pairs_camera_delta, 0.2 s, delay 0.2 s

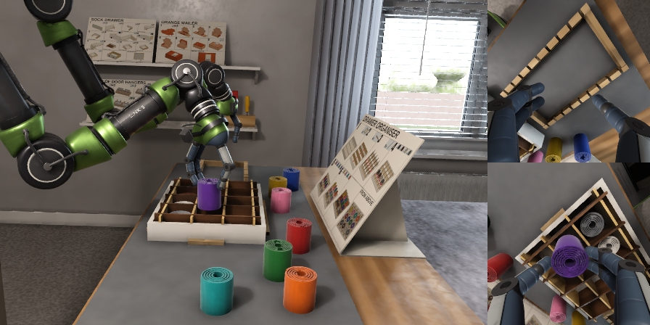R -79 42 978, -4 97 24, -82 -17 55, 47, tips 0 -32 145, 12 32 146, -12 33 147. L -64 -78 1463, -3 97 24, 73 -14 67, 72, tips 0 45 146, 12 -44 147, -12 -44 147. Base. Camera 415, 4 -97 -24

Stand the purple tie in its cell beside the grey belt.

R: position x=-1 y=+16 z=+4 rotation rx=+0.5 ry=-0.1 rz=+0.2 grip=-15 thumb thumb_x=+0 thumb_y=+17 thumb_z=-4 index index_x=+0 index_y=-15 index_z=-3 middle middle_x=+0 middle_y=-16 middle_z=-3 | L: grip=+1 thumb thumb_x=+0 thumb_y=+0 thumb_z=+0 index index_x=+0 index_y=+0 index_z=+0 middle middle_x=+0 middle_y=+0 middle_z=+0 | base forward=+0 left=+0 turn_left=+0.0
